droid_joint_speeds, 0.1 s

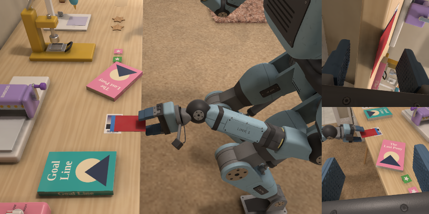R joints 17 32 -3 124 -87 68 -45, 505 -219 1056, 31 93 -20, 94 -28 19, 94. L joints -8 7 -13 111 -21 -34 117, 562 230 762, 95 0 -31, 31 0 95, 64. Torso joints 251. Camera 563 852 1434, -5 -72 -69, -100 4 4

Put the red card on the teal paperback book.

[0.00, 0.00, 0.00, 0.00, 0.00, 0.00, 0.00, 0.00, 0.02, 0.00, 0.00, 0.02, 0.02, -0.04, -0.02, 0.32, 0.000]
